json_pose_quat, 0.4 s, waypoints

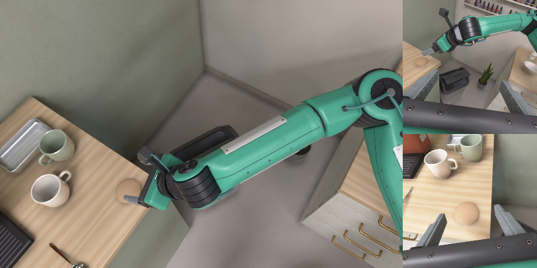R 724 -121 975, 75 20 -63, 26 -97 1, 86. L 455 52 1116, 37 -85 -37, -91 -41 4, 110. Camera 436 -49 1641, 31 -34 -89, -83 -56 -7
{"right": {"position": [0.724, -0.121, 0.975], "rotation": [0.053, -0.895, -0.118, -0.427], "gripper": 0.086}, "left": {"position": [0.455, 0.052, 1.116], "rotation": [0.317, 0.702, -0.440, 0.462], "gripper": 0.110}}

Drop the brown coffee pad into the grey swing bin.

{"right": {"position": [0.725, -0.107, 0.976], "rotation": [0.060, -0.894, -0.131, -0.424]}}
